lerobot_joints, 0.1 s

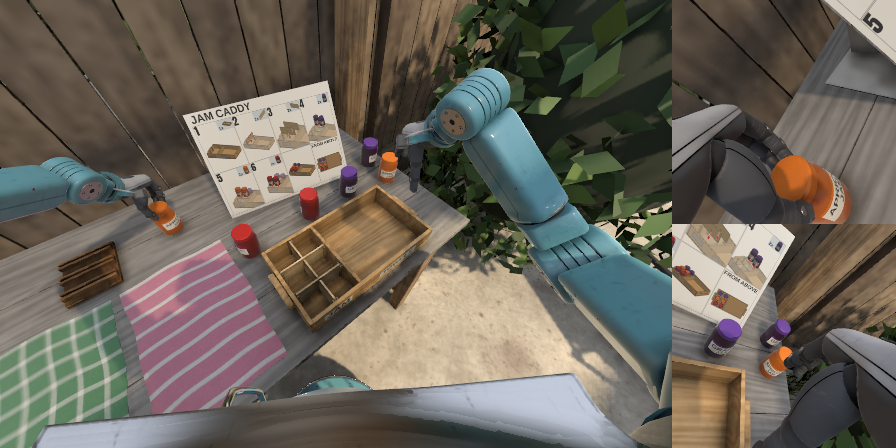R joints 52 29 -33 108 30 -99 37, 544 -200 1033, 0 0 -100, 100 0 0, 96, tips 15 -12 123, 21 106 124, 4 106 125. L joints 94 53 -122 68 76 -26 40, 603 446 891, 0 0 -100, -99 -13 0, 43, tips 14 -16 124, 20 -74 125, 3 -74 125. Torso joints 346. Base. Camera 129 -6 1394, 60 -5 -80, -8 -100 0
{"right_j1.pos": 51.7, "right_j2.pos": 29.1, "right_j3.pos": -32.6, "right_j4.pos": 108.4, "right_j5.pos": 29.7, "right_j6.pos": -98.8, "right_j7.pos": 37.4, "right_grip.pos": 100, "right_thumb_x.pos": 15.0, "right_thumb_y.pos": -12.0, "right_thumb_z.pos": 123.1, "right_index_x.pos": 21.2, "right_index_y.pos": 105.6, "right_index_z.pos": 124.3, "right_middle_x.pos": 4.0, "right_middle_y.pos": 106.3, "right_middle_z.pos": 125.3, "left_j1.pos": 93.7, "left_j2.pos": 53.2, "left_j3.pos": -121.5, "left_j4.pos": 67.9, "left_j5.pos": 75.8, "left_j6.pos": -26.3, "left_j7.pos": 39.7, "left_grip.pos": 45, "left_thumb_x.pos": 14.0, "left_thumb_y.pos": -15.9, "left_thumb_z.pos": 124.4, "left_index_x.pos": 20.3, "left_index_y.pos": -74.2, "left_index_z.pos": 125.2, "left_middle_x.pos": 3.4, "left_middle_y.pos": -73.6, "left_middle_z.pos": 125.3, "t1.pos": 346.1, "forward.pos": 0.0, "left.pos": 0.0, "turn_left.pos": 0.0}

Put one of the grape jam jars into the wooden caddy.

{"right_j1.pos": 51.6, "right_j2.pos": 29.1, "right_j3.pos": -32.6, "right_j4.pos": 108.5, "right_j5.pos": 29.7, "right_j6.pos": -98.9, "right_j7.pos": 37.4, "right_grip.pos": 100, "right_thumb_x.pos": 15.0, "right_thumb_y.pos": -12.0, "right_thumb_z.pos": 123.1, "right_index_x.pos": 21.2, "right_index_y.pos": 105.6, "right_index_z.pos": 124.3, "right_middle_x.pos": 4.0, "right_middle_y.pos": 106.3, "right_middle_z.pos": 125.3, "left_j1.pos": 94.5, "left_j2.pos": 53.7, "left_j3.pos": -121.4, "left_j4.pos": 68.7, "left_j5.pos": 75.7, "left_j6.pos": -27.1, "left_j7.pos": 39.5, "left_grip.pos": 29, "left_thumb_x.pos": 17.9, "left_thumb_y.pos": -52.5, "left_thumb_z.pos": 113.4, "left_index_x.pos": 19.9, "left_index_y.pos": -51.1, "left_index_z.pos": 118.4, "left_middle_x.pos": 4.2, "left_middle_y.pos": -59.9, "left_middle_z.pos": 121.4, "t1.pos": 346.0, "forward.pos": 0.1, "left.pos": 0.0, "turn_left.pos": 0.0}
